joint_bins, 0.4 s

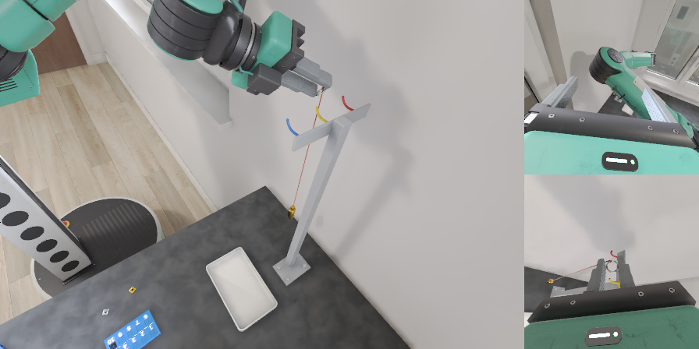R joints 118 3 89 118 130 81 -161, 428 -717 536, 76 -47 -45, 8 -61 78, 21. L joints 96 10 -39 122 -109 73 41, 361 -121 764, 29 -93 -22, -96 -29 -5, 110. Torso joints 758. Camera 93 -923 756, 49 43 -76, 72 -69 8

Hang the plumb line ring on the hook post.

126 125 133 121 131 119 133 0 128 128 128 128 128 128 128 255 128
